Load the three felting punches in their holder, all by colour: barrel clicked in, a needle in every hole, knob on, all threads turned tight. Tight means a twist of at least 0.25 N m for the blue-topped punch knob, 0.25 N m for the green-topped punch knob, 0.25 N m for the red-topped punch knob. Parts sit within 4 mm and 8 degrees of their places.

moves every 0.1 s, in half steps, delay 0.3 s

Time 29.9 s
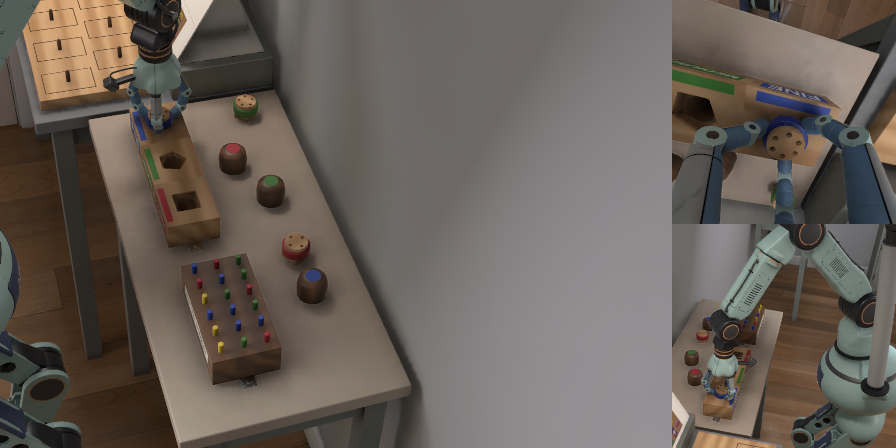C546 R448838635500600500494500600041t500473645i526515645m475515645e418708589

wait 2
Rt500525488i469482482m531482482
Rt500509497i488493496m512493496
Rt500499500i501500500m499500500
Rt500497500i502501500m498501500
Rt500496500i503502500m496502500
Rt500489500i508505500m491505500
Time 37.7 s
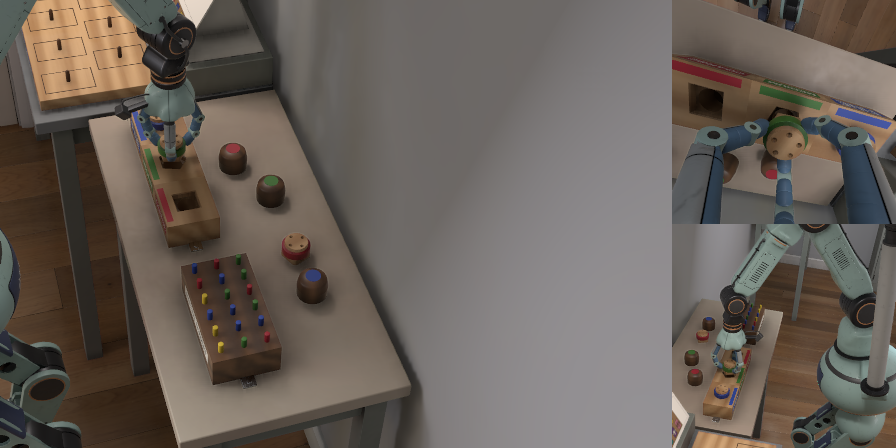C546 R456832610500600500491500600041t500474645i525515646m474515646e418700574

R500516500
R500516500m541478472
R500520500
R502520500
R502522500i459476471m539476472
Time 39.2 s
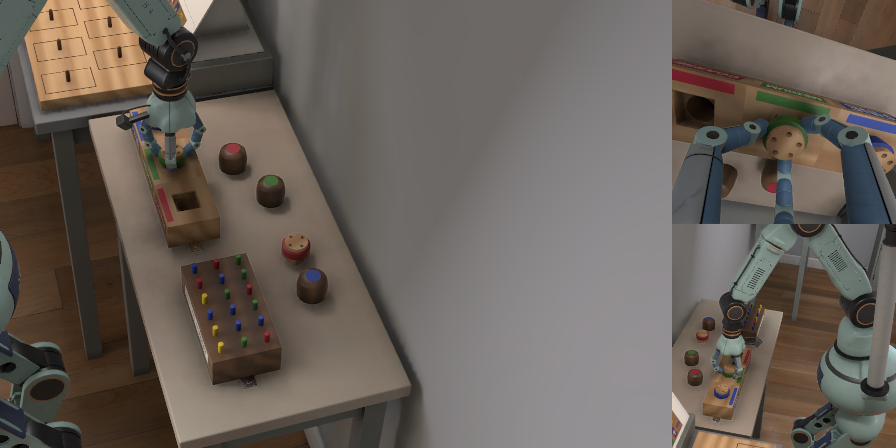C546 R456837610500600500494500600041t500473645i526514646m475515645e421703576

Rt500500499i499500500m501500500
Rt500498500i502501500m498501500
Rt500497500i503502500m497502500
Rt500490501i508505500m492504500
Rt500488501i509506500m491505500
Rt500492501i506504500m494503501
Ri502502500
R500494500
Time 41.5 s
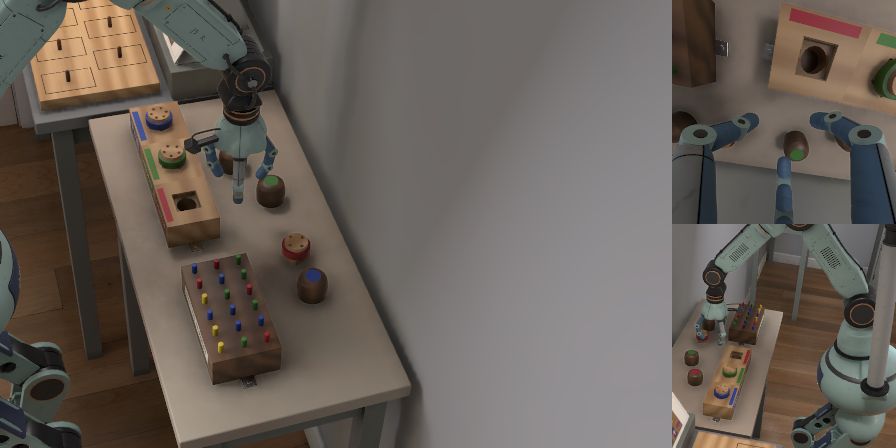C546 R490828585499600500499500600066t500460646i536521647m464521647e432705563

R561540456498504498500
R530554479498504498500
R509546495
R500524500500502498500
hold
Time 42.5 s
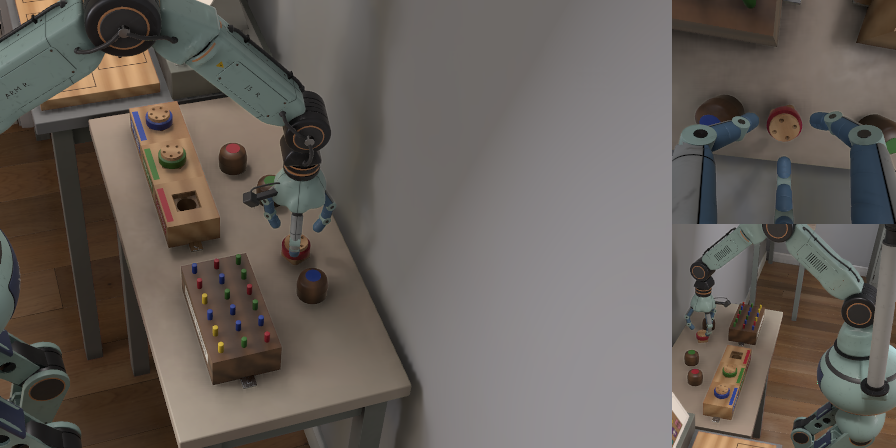C546 R514839568500600500504500600066t500460646i536521647m464521647e448721557

R500530500
R500524500
R500516500
R500508500
hold
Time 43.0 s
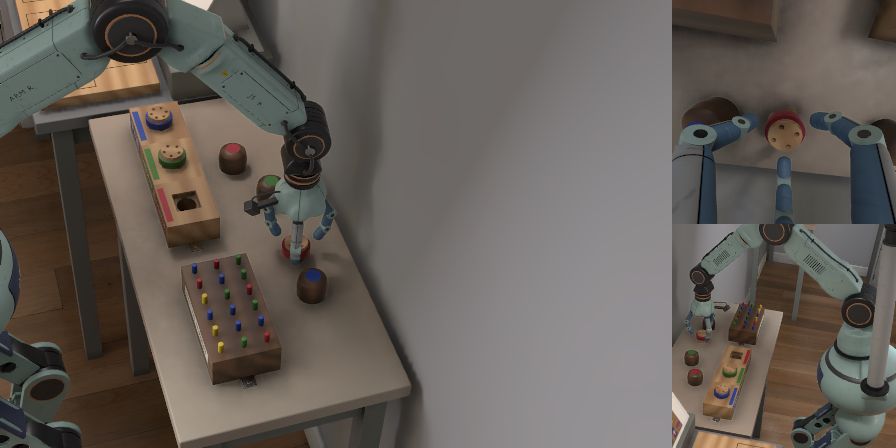C546 R514845568500600500504500600066t500460646i536521647m464521647e451724557

hold
hold
Rt500505500i496497500m505497500
hold
Ri496497500m505497500
Rt500504500i496498500m505497500
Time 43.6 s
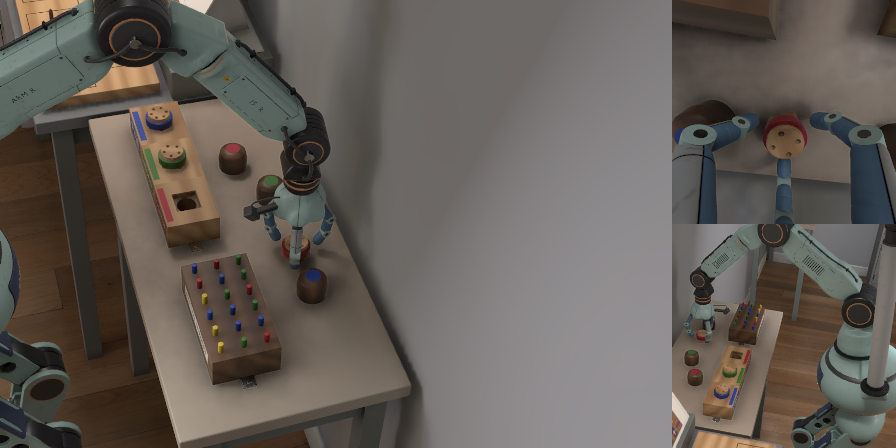C546 R514847568500600500504500600065t500460646i536521647m465521647e451726557

Rt500504500i496498500m505497500
Rt500504500i496498500m505497500
Rt500504500i496498500m505497500
Rt500504500i496498500m505497500
Rt500504500i499500500m501500499
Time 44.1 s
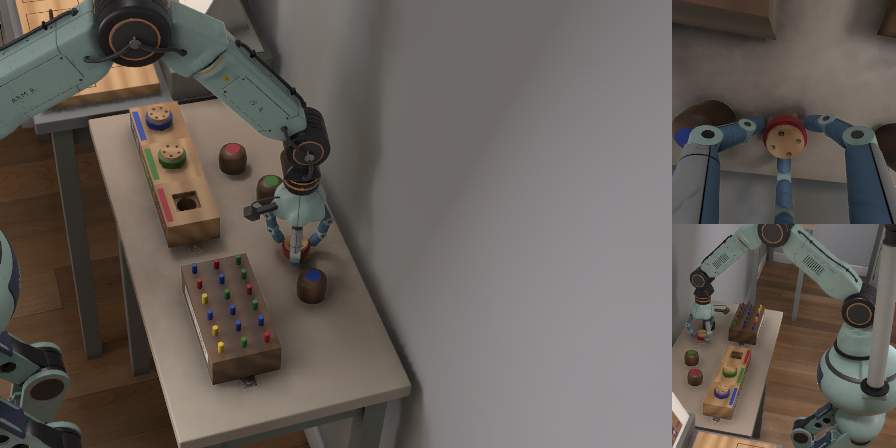C546 R514847568500600500504500600049t500467646i529517647m472516647e451726557

Rt500512496i484491494m517490493
Rt500524489i469482483m532482481
Rt500533482i458476470m541476469
R500492500i459477471
R500482500
R498462500500504500500
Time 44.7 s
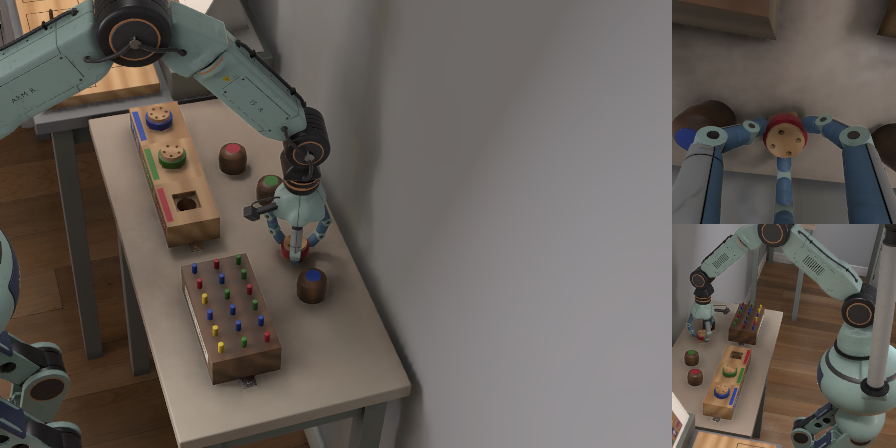C546 R514847568500600500504500600042t500471646i527515646m476514647e451726557

R498436502500512500500t500531483
R477432508500518500500
R444448520500520500500
R417468530500518500500
R404486534500518502500
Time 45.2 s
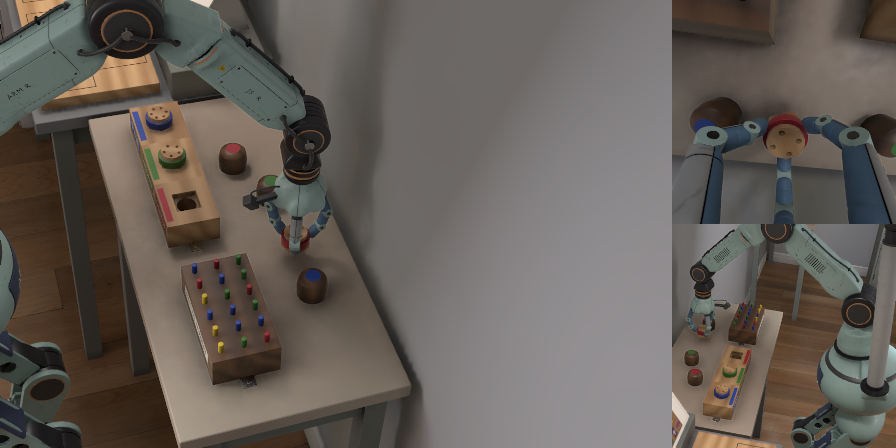C546 R514839568500600500508500600041t500472646i526515646m476514646e448721557

R398498534500518502500
R400500534500518502500
R400498536500520500500
R398500536500520500500
R408500531500518502500
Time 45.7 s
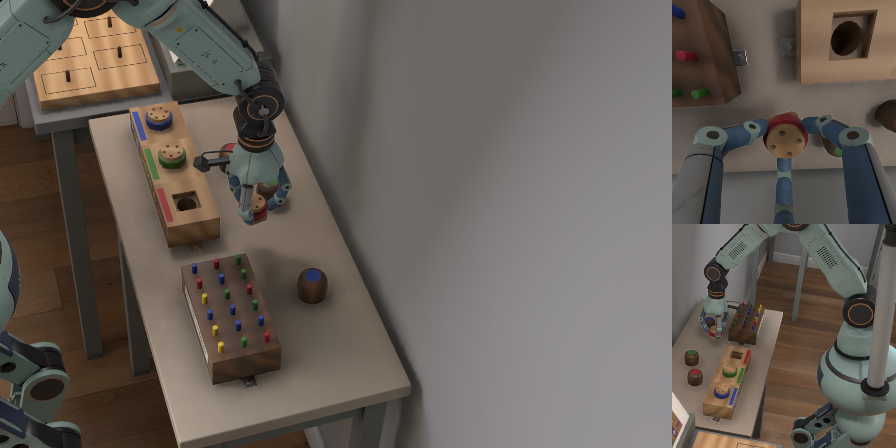C546 R492831575500600500526500597041t500472645i526516646m476514646e434706559

R429500525500518502500
R456500516500514502500
R481500506
hold
hold
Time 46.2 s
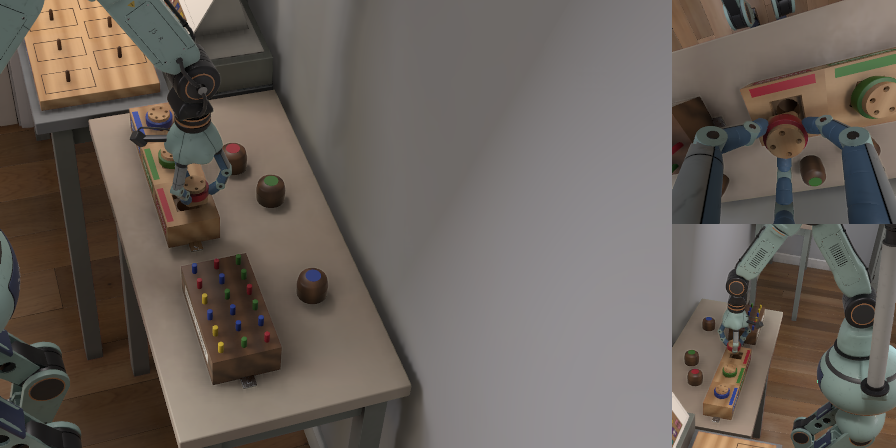C546 R468831584501600500543500590041t500473645i526516646m476514646e422698563

R502508498
R502514496
R502516496
R500516498
R500516500
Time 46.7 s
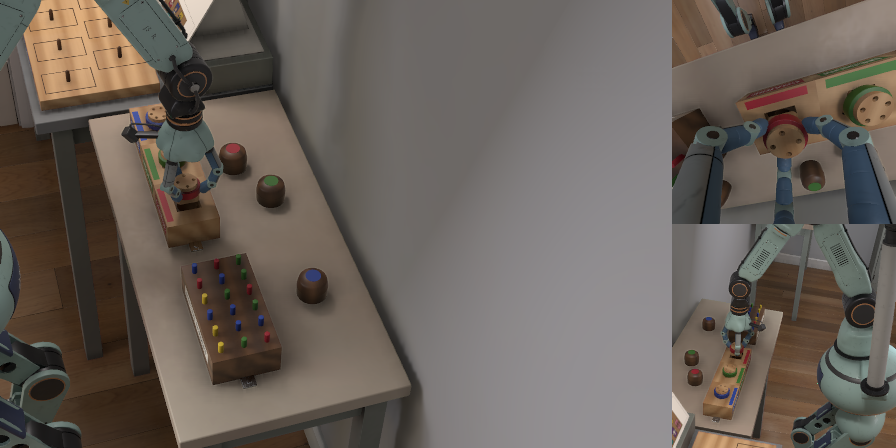C546 R465832585500600500545500589041t500473645i526516646m476514646e421698563

R500518500
R500520500
R500520500
R500520500
R500522500
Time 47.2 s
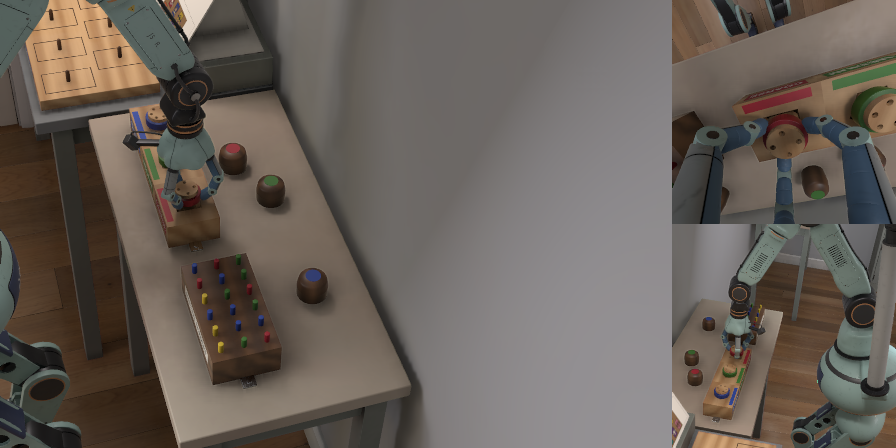C546 R465836584500600500545500589041t500472645i526515646m476514646e424700564

R500522500
hold
hold
R500524500
R500526500
R500522498
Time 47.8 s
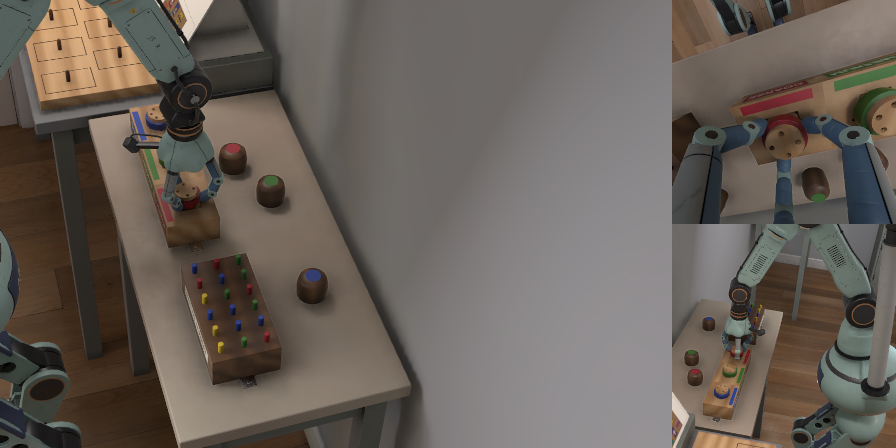C546 R465837585500600500545500589041t500472645i526515645m476514645e425700564

hold
hold
R500508498
R500500498
R500498498500502500500
hold
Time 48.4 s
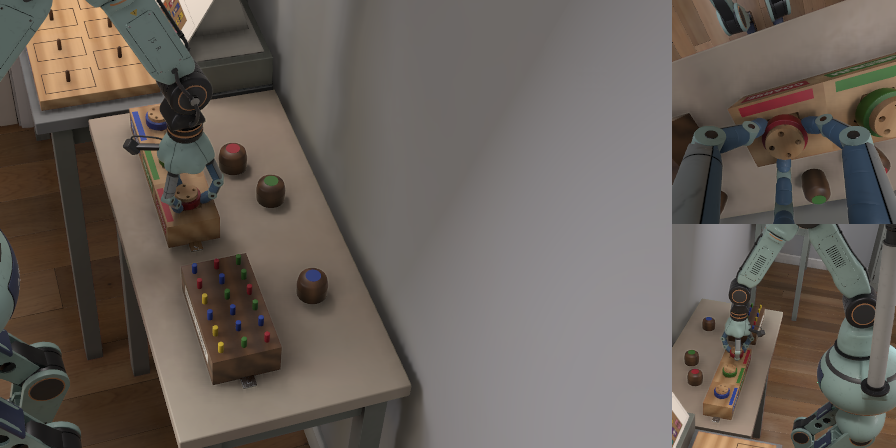C546 R466838585500600500545500589041t500472645i526514645m476513645e425701565

R500500498500500500500
hold
hold
Rt500525489i468482482m531482481
Rt500509497i488493496m512493496
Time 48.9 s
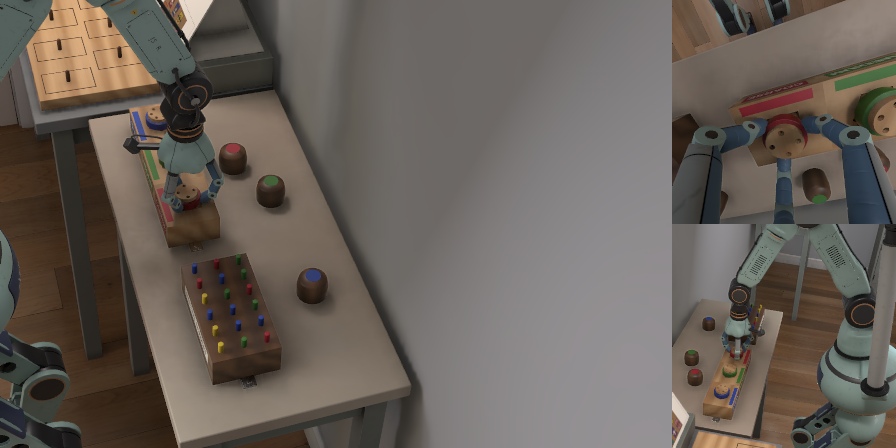C546 R466837585500600500546500589042t500471645i527515646m476514646e425701564

Rt500499500i501500500m499500500
Rt500497500i502501500m498501500
Rt500495500i503502500m496502500
Rt500490500i506504500m490505500
Rt500492501i507505500m491505500
Ri504503500
R500498502m496502500
R500488502i499500500m499501500
R500476500
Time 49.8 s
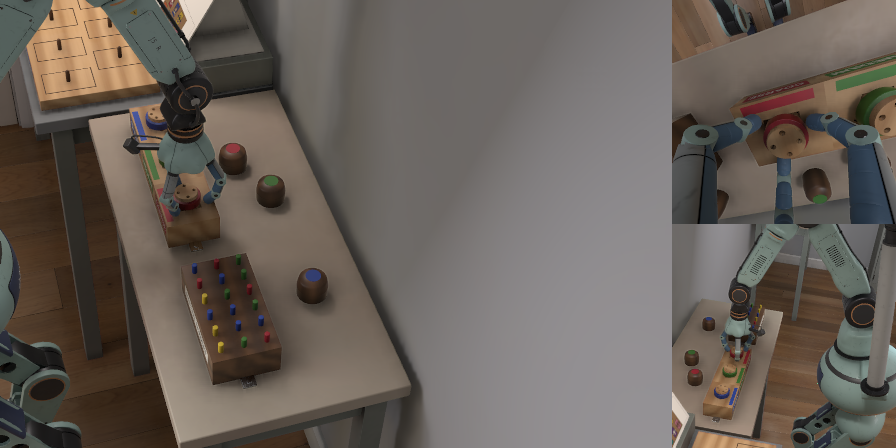C546 R466837584500600500546500589060t500461646i534519646m468519646e425701564

R500468500
R500466500
R500478500
hold
hold
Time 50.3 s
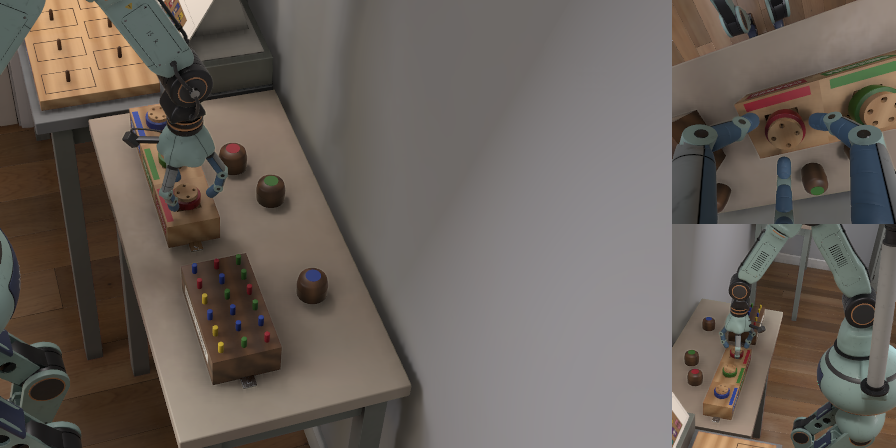C546 R466833584500600500546500589064t500460647i535520646m465520646e422698563

hold
R506480484t500512500i490494500m510494500
R513460467
R524468440t500512500i490494500m510494500
R535488415500502500500t500512500i490494500m510494500
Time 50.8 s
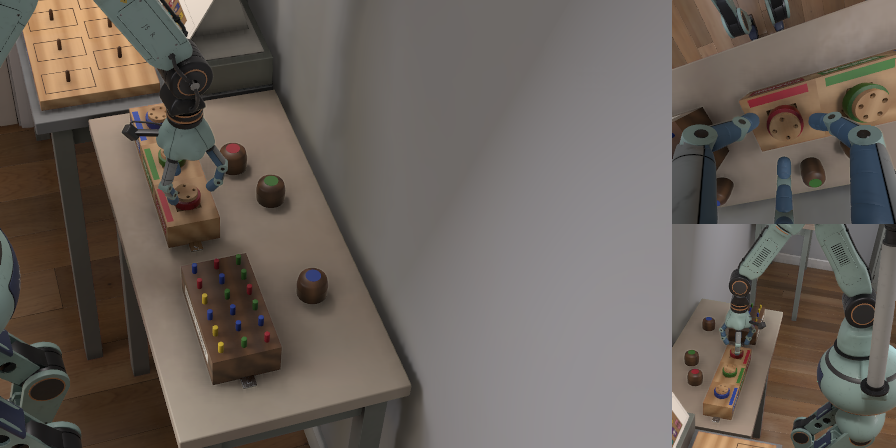C546 R466830584500600500546500589064t500460647i535520646m465521646e420697562

R540498408t500512500i490494500m510494500
R540500406t500505500i491495500m510494500
R538500405t500505500i496498500m504498500
R535502409i497498500m504498500
R527512430498502500500t500509497i491495496m509495496
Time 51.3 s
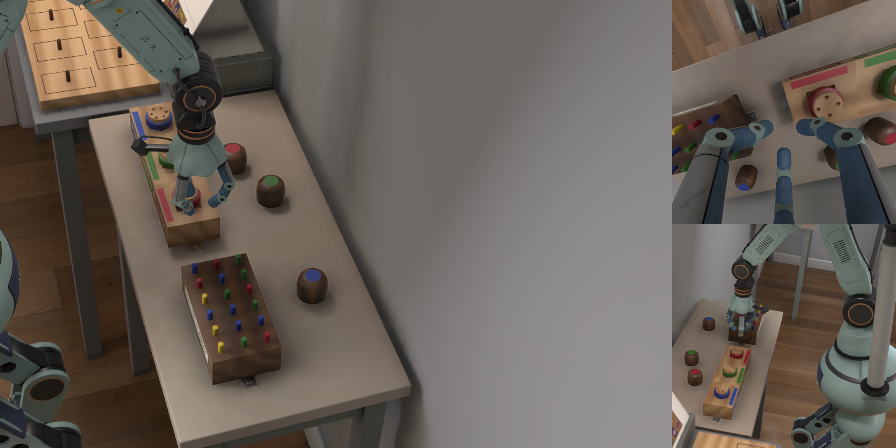C546 R473824567500600501547499589028t500479647i520511646m480512646e419694554

R519522454t500501500i498499500m502499500
R510516477
hold
R498500500i502501501
Rt500499500
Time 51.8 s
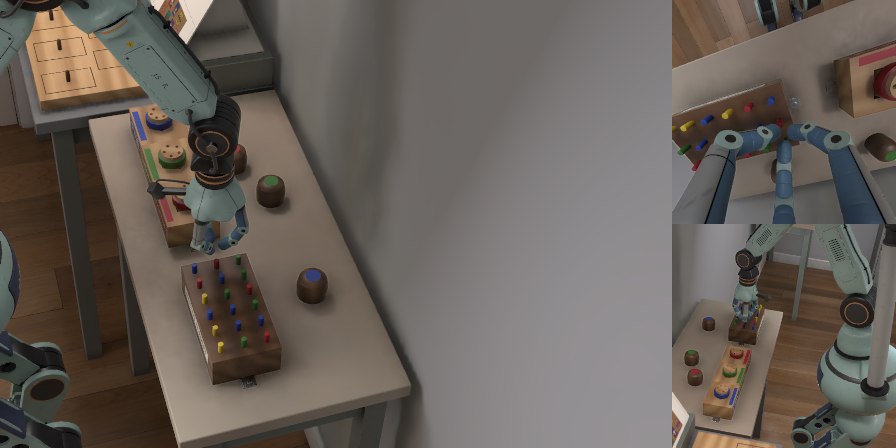C546 R481826546500600501547500588009t500487645i511506645m489506645e425697547

R500502500
R502510500
R500518502
R500524502
R500528500
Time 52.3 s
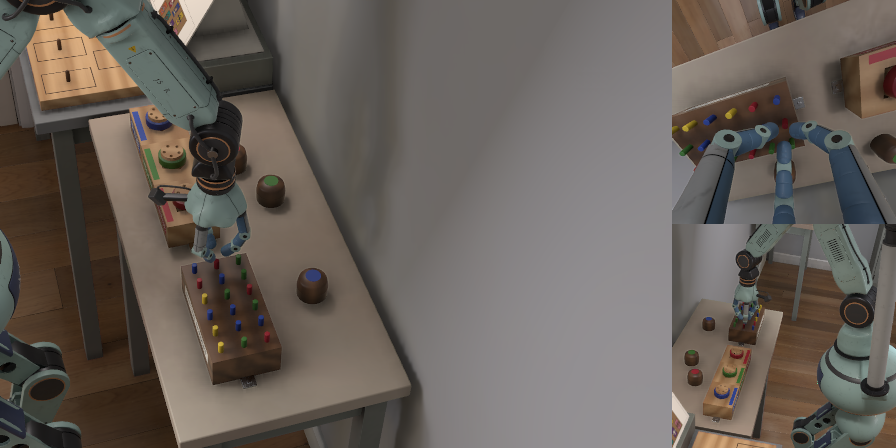C546 R481827545500600500547500588015t500484647i514508647m487508646e426698546

R500524500
R500518500
hold
hold
hold
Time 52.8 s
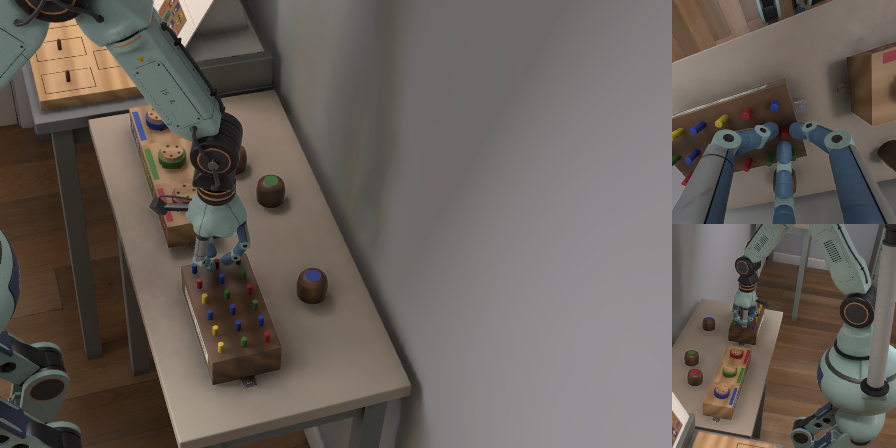C546 R481833545500600500547500588015t500484647i514508647m487508646e430701547

Rt500505500i496497500m504498500
hold
Rt500505500i495497500m504497500
R502502500t500505500i495498500m504497500
Rt500505500i497499500m502499500
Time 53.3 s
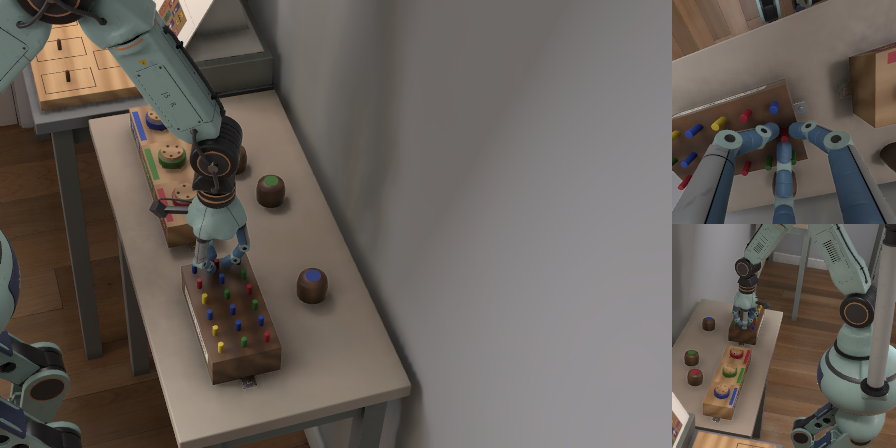C546 R481834545500600500547500588012t500486647i512507647m488507647e431701547

R500500500t500503498i496498497m504498497
Rt500505496i492495494m508495495
Rt500508495i488493492m512493493
R500496500i489494494m511494494
R500490500i490494494
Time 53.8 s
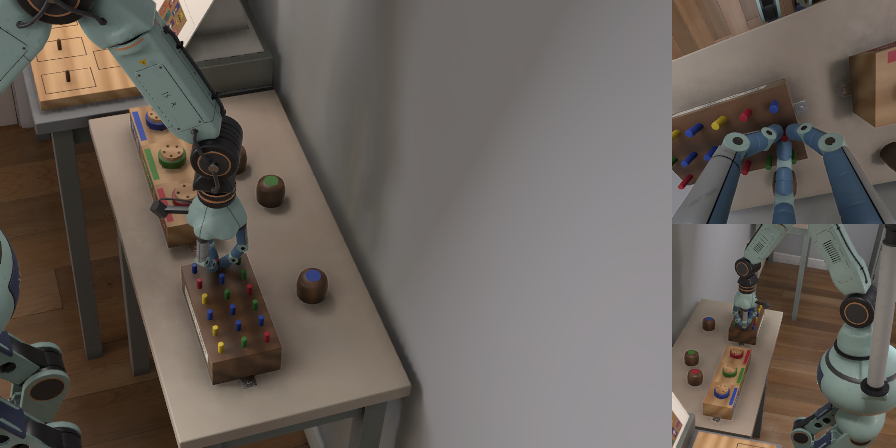C546 R481834545500600500547500588005t500490647i509506647m490506647e431701547

R500476498
R500458498
R500444500
R500434500
R495430514
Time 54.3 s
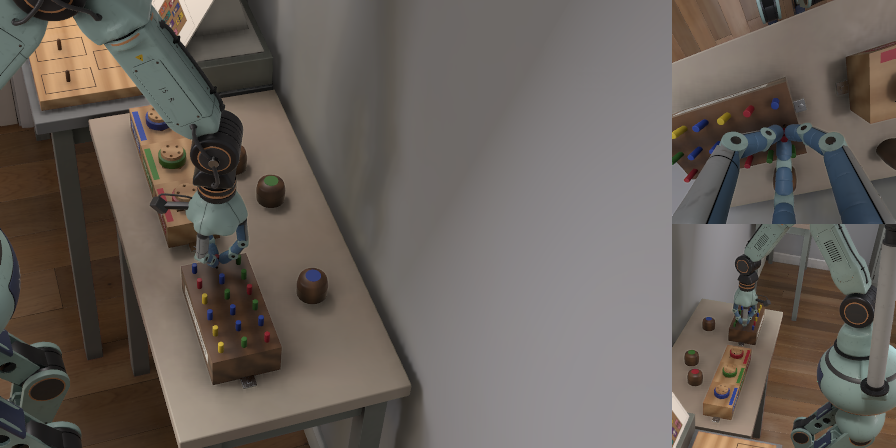C546 R481830545500600500547500588004t500490646i509505646m491505646e429700547

R486428535
R476444560
R468472581
R463492591
R462500595
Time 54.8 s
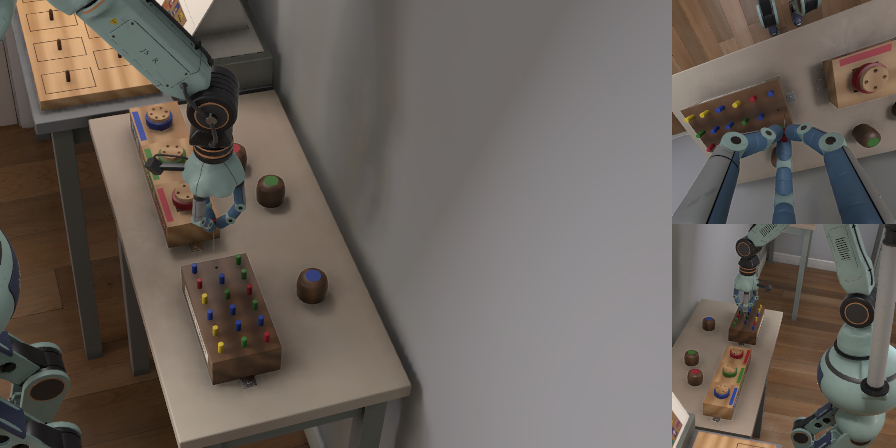C546 R479812550500600500547500588004t500490646i509505646m491505646e416692547

R460502596
R460502596500502500500
R465500585
R473500568
R484500543
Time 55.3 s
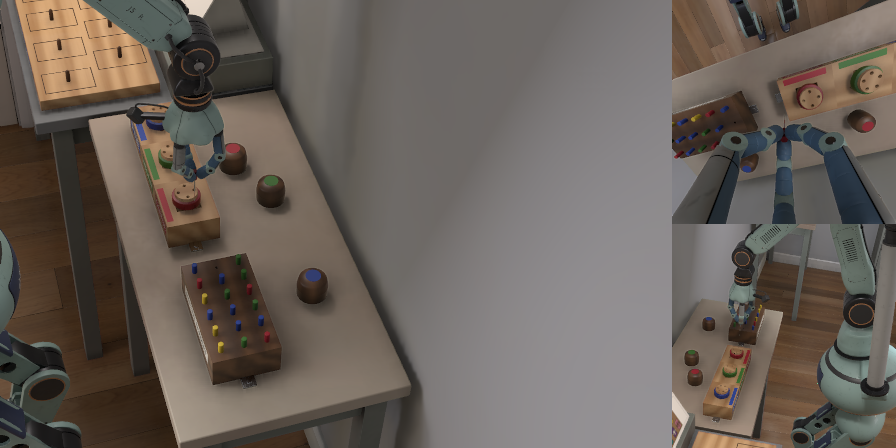C546 R469810575500600499547501588004t500490646i509505646m491505646e409690553

R492500517
hold
R500500500502500500500
hold
hold
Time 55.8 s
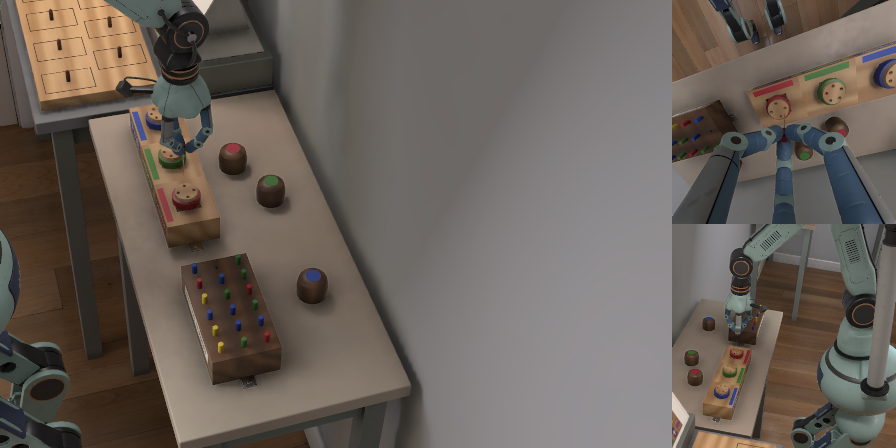C546 R464810588500600499548501588004t500490646i509505646m491505646e407690557

R502512500
R502526500
R500530500
R500530500
R500530500
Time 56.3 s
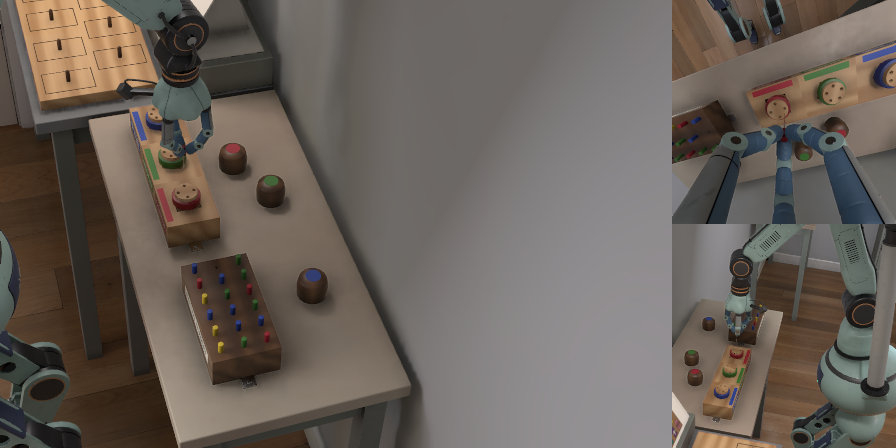C546 R464812588500600500548500588004t500490646i509505646m491505646e408690557

R500530500
R500532500
R498534502
R498536502
R498536500
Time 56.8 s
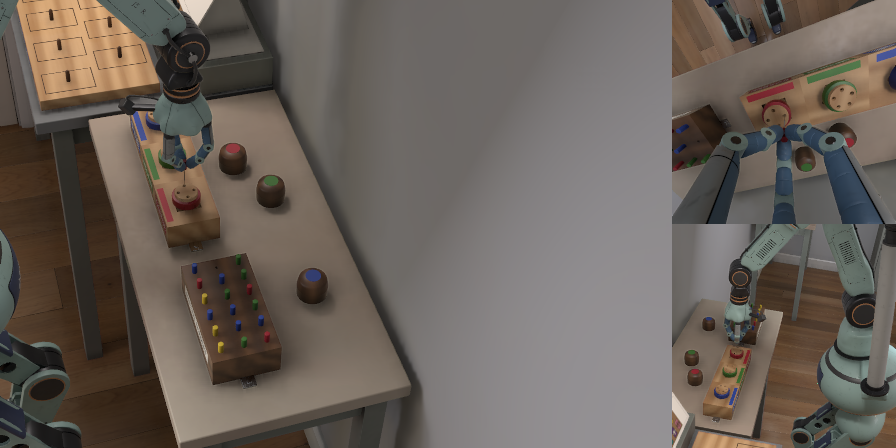C546 R464821588500600500548500588004t500490646i509505646m491505646e413693560

R500528500
R500518500
R500510500
hold
hold
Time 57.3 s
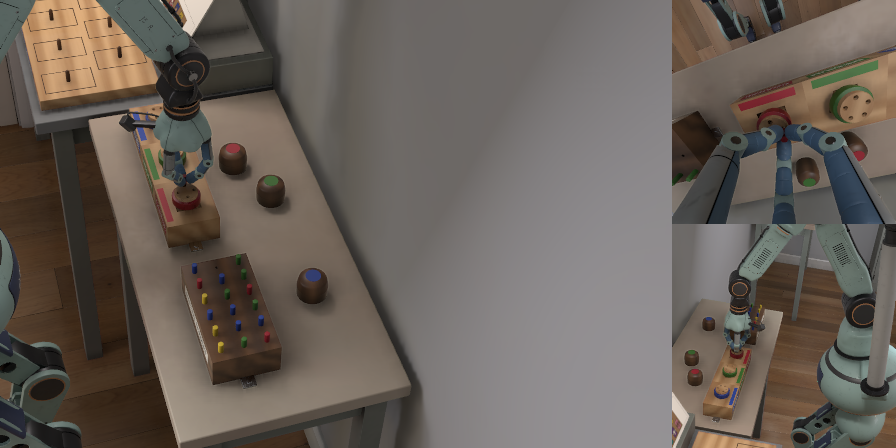C546 R464829588500600500548500588004t500490646i509505646m491505646e419696563

hold
Rt500504498i495497497m506497497
Rt500501500i499500500m501500500
Rt500498500i502501500m498501500
Rt500496500i503502500m496502500
Rt500496499i503502499
Rt500497500
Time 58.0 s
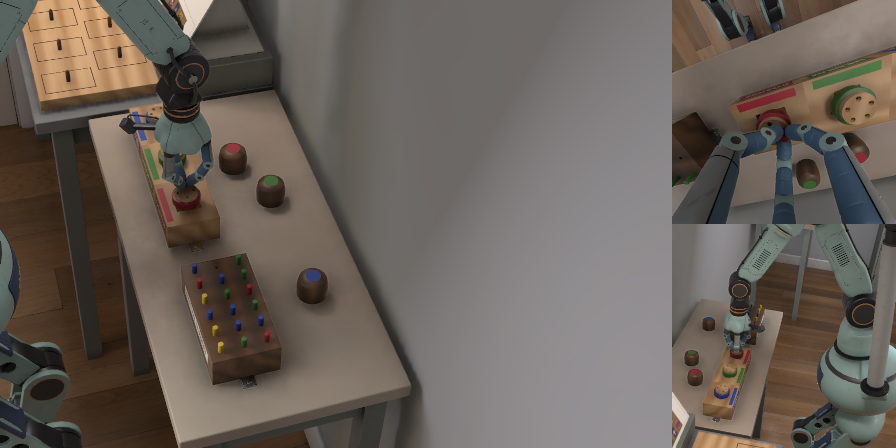C546 R464830588500600500548500588005t500490647i510505646m491506646e420697564

Rt500498500i502501500
hold
R500492500
R500476500t500499500
R508470483500498500500
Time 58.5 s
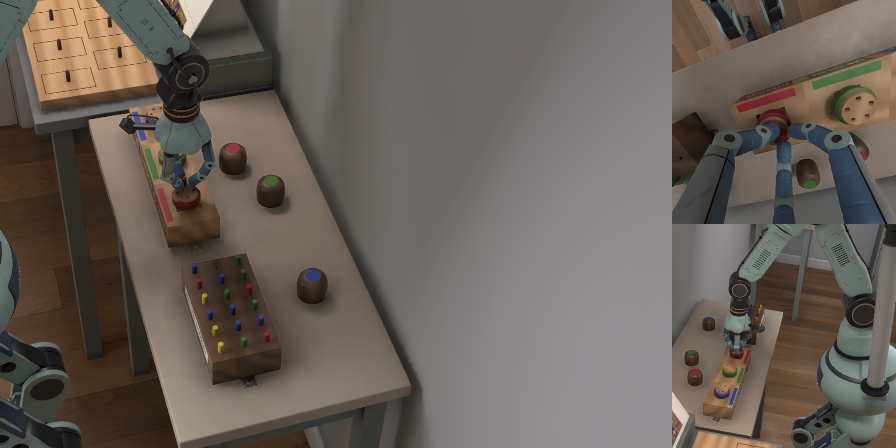C546 R464830588500600500548500588014t500485646i513507646m487508647e420697564

R525474452500496500500
R540484426500494500500
R547492410500492500500
R550498403500492500500
R550500401500494500500
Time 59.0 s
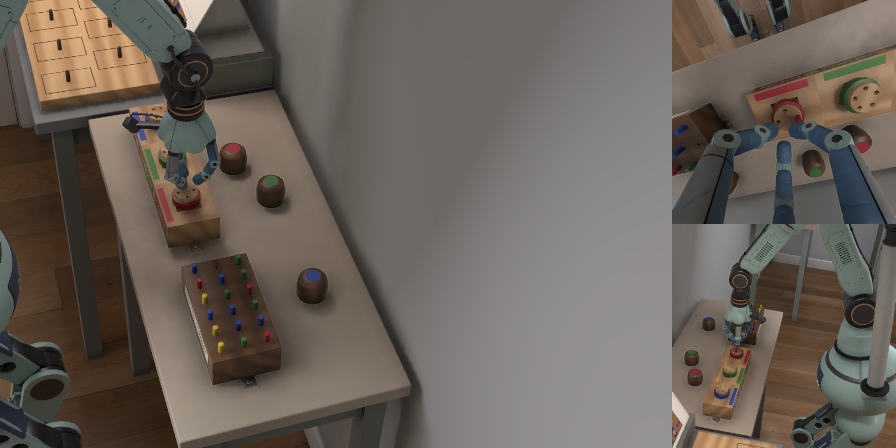C546 R467824581500600500546500589015t500484646i513507646m487508647e417695560

R550500401498494500500
R548502400498492500500
R550502401498492500500
R550500403498494500500
R552500403498492500500
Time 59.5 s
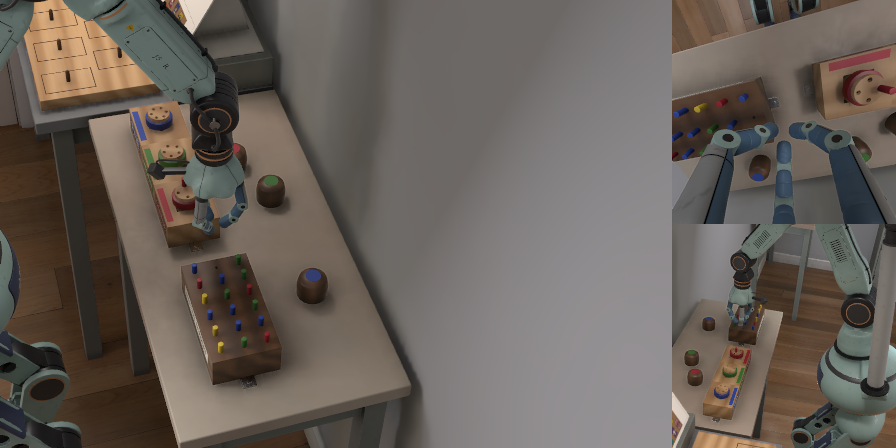C546 R481824555500600501540499592015t500484646i513507646m487508647e422696551

R550502403500492500500
R550502403500494500500
R550500403498494498500
R545512410498492498500
R535530429498492500500
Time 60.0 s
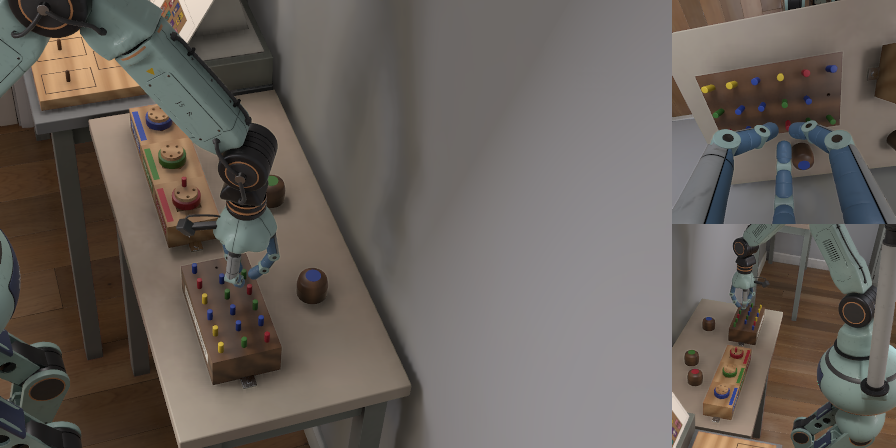C546 R495824528499600501533499594015t500484646i513507646m487508647e431702540

R525540454
R512538481
R502530496
R498522502
R498514502
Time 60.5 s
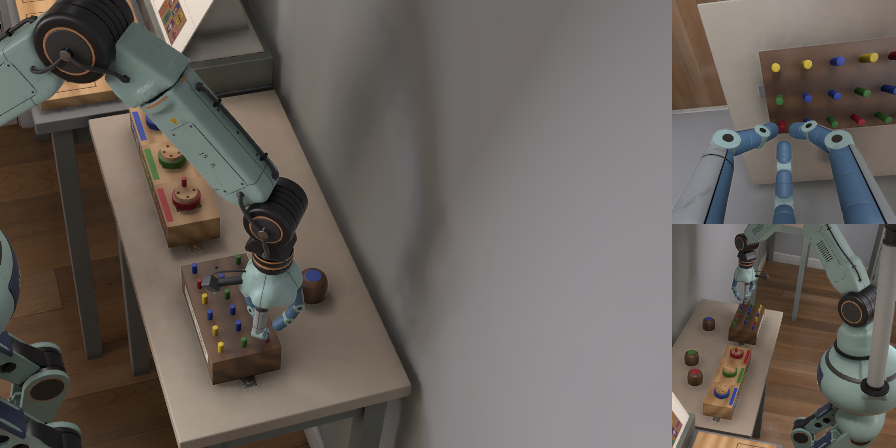C546 R504830508499600500528500596015t500484646i513507646m487508647e441711530

R500506500
hold
hold
R500500500500498500500t500504500i497498500m504498500
hold
R500498500t500504500i496498500m504497500
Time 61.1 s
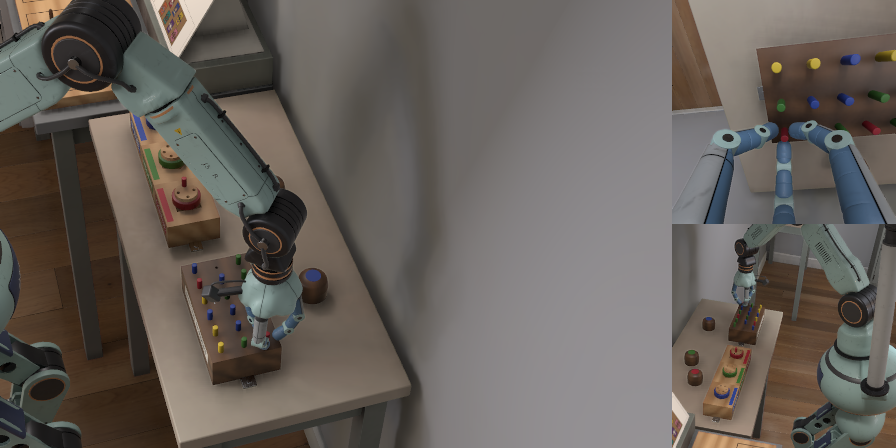C546 R504835508500600500528500596015t500484646i513507646m487508647e443714529

Rt500504500i496498500m505497500
Rt500504500i496498500
Rt500501499i498499499m503499498
R500494500t500504497i494497496m507496495
R500482500t500507496i490494494m510494493
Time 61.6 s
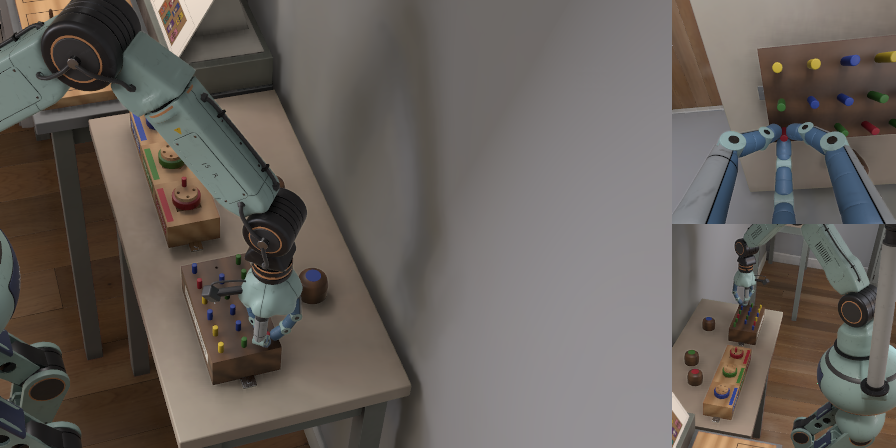C546 R504834508500600500527500596006t500489647i510506647m491505647e443714529

R500466498t500508496i489494493m511494493
R500452498
R500438500i490495494
R497430506m510495494
R485428525500504500500
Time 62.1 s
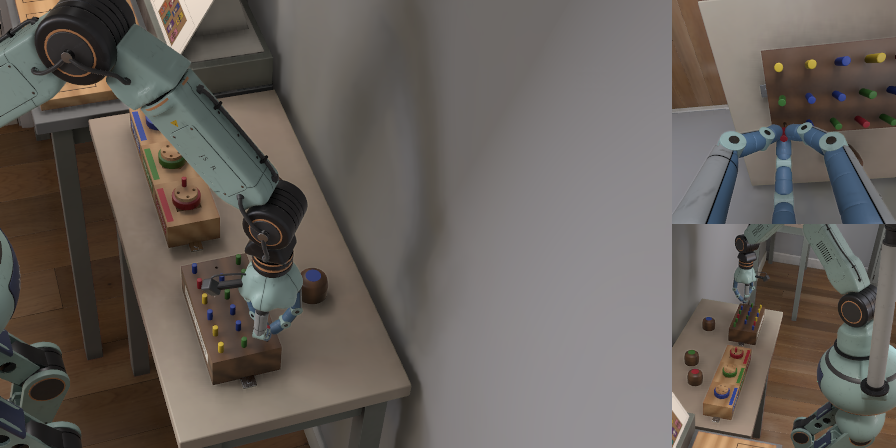C546 R504829508500600500527500596004t500489646i509505646m492504646e441712529

R473434549500506500500
R458458572500508500500
R449484589500508500500
R446498595502506500500
R446500595502506502500
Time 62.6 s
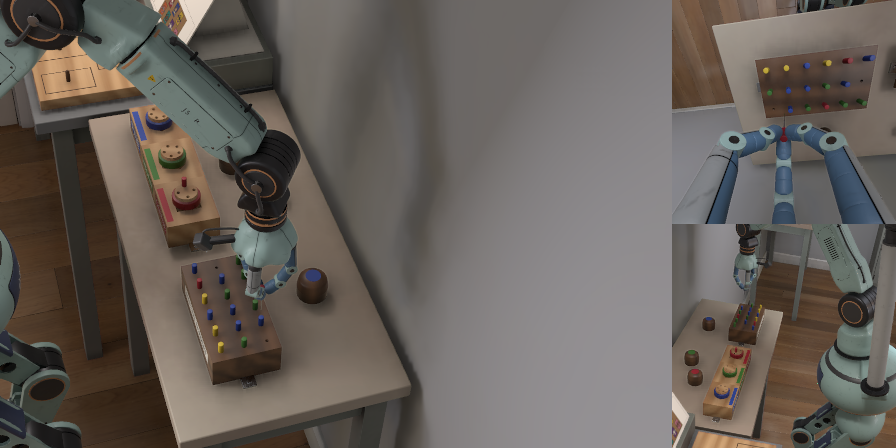C546 R500811516501600500530500595004t500489646i509505646m492504646e431702534

R446500595500508502500
R446500595500508500500
R446500595502506500500
R446500595502506500500
R446500593502508502500
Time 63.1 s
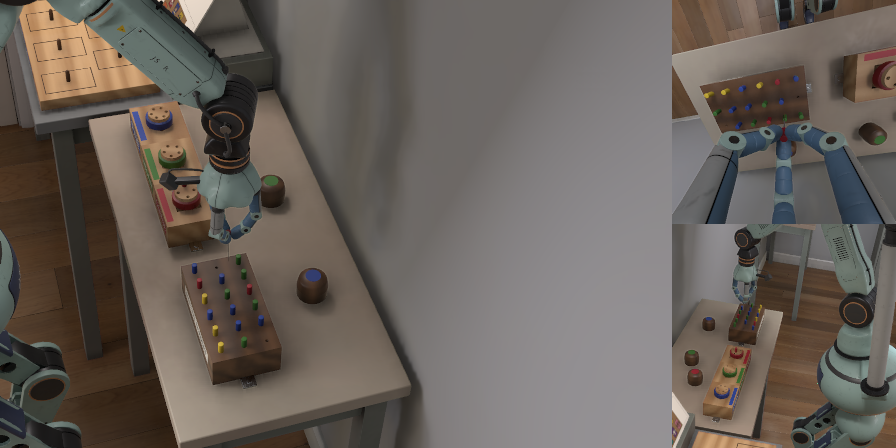C546 R485810542501600499537501593004t500489646i509505646m492504646e419694544

R446500593502508502500
R446500595502506500500
R448500591502506500500
R456500578500508500500
R470500559500508500500
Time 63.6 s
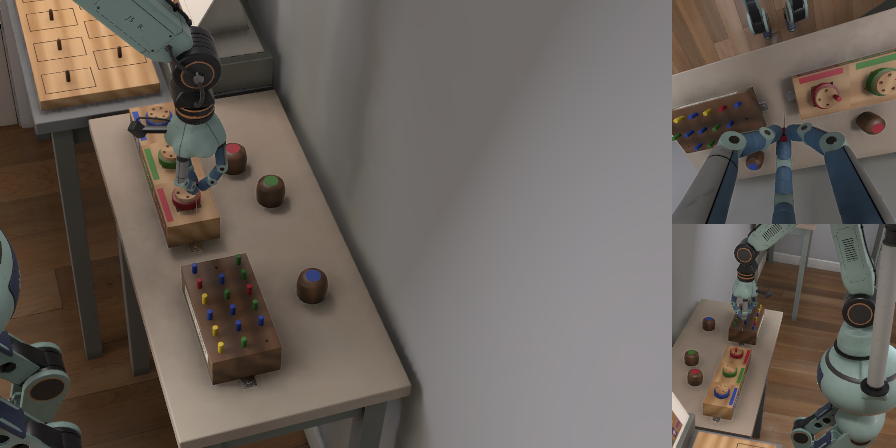C546 R470810568500600499543500590004t500489646i509505646m492504646e409689551

R485500533
R495500510
hold
R500500498502500502500
hold
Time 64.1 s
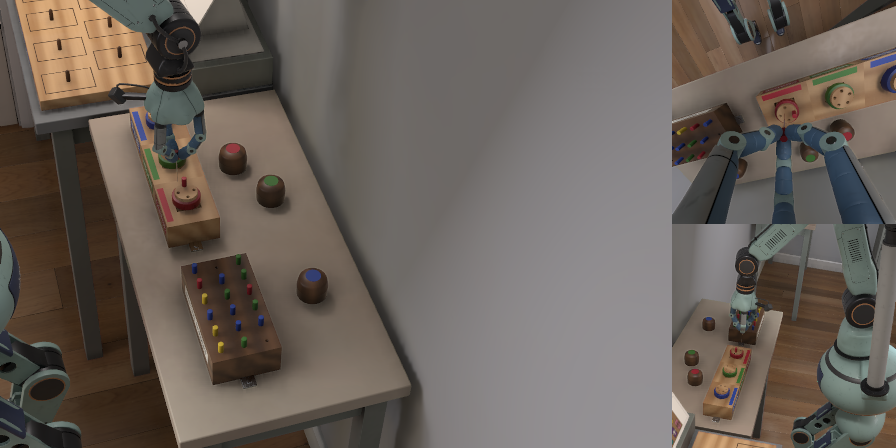C546 R462810584501600499548500588004t500489646i509505646m492504646e405688555

hold
R502512500
R502524500
R502530500
R500530500
